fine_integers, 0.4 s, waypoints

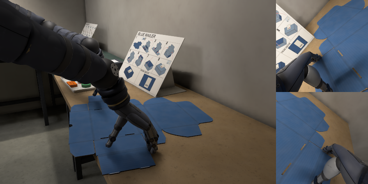R 465 -423 825, -18 4 -98, 95 -23 -19, 96, tips 15 -12 123, 21 106 124, 4 105 125, -13 107 122, -28 104 102. L 538 -35 827, -20 4 -98, -96 19 20, 96, tips 15 12 123, 21 -106 124, 4 -107 125, -13 -107 122, -28 -104 102. Base. Camera 248 -892 1170, 43 84 -34, 89 -45 1
46465,-42315,82521,-23499,-18480,1805,9600,1500,-1214,12302,2095,10590,12414,420,10486,12519,-1253,10671,12162,-2814,10438,10222,53763,-3483,82705,19077,-23243,-2430,9600,1502,1210,12304,2110,-10588,12416,408,-10672,12546,-1255,-10690,12154,-2815,-10437,10222,0,0,0

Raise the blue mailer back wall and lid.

45241,-41259,82199,-22267,-19795,2156,9600,1492,-1200,12307,2112,10562,12425,500,10117,12587,-1256,10666,12164,-2816,10434,10224,49015,-1886,82591,20123,-22216,-2422,9600,1503,1197,12309,2111,-10565,12424,404,-10524,12588,-1256,-10691,12154,-2815,-10436,10223,-4,0,-2
